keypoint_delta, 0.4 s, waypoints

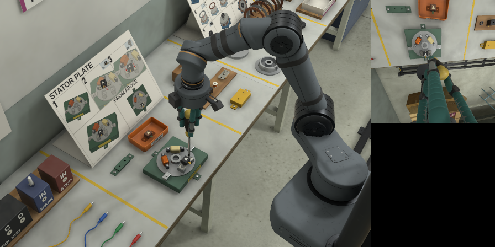R 20 1063 972, -2 100 8, -12 -8 99, 38. Base. Camera 1274, 0 73 68, 100 -1 0

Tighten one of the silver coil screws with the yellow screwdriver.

R509499503515499527458502457
